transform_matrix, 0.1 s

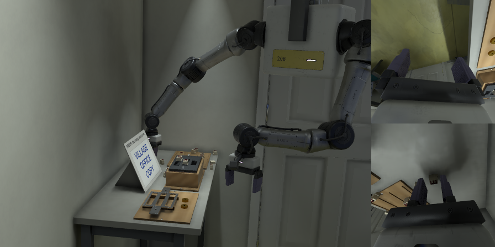R 137 -716 45, 0 0 -100, 19 -98 0, 32. L 449 -2 138, 0 0 -100, 0 -100 0, 94. Base. Camera 1644 666 612, -78 -60 -19, -62 79 3
right matrix: 0.981 0.194 0.000 0.137 0.194 -0.981 -0.002 -0.716 -0.001 0.001 -1.000 0.045; gripper: 0.032
left matrix: 1.000 0.000 0.000 0.449 0.000 -1.000 0.000 -0.002 0.000 0.000 -1.000 0.138; gripper: 0.094
base: 0.000 0.000 0.000

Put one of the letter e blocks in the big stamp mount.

right matrix: 0.982 0.190 0.002 0.137 0.190 -0.982 0.001 -0.716 0.002 -0.001 -1.000 0.031
